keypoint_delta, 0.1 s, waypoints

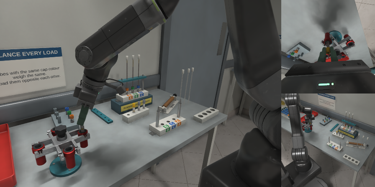R -184 290 506, -34 94 -3, 9 0 -100, 14. Camera 443, 1 36 93, 100 -3 0

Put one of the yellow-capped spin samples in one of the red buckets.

R501516498499499498497500508
